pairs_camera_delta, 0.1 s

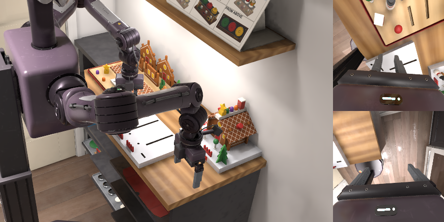R 63 189 1400, -6 80 59, 45 55 -70, 110. L -152 -38 1857, -4 85 53, 100 2 4, 32. Base. Camera 1169, 6 -80 -59

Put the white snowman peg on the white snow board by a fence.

R: position x=+0 y=+0 z=+0 rotation rx=+0.0 ry=+0.1 rz=-0.1 | L: position x=-3 y=-32 z=+39 rotation rx=+2.7 ry=+6.4 rz=+5.2 | base forward=+0 left=+0 turn_left=+0.0
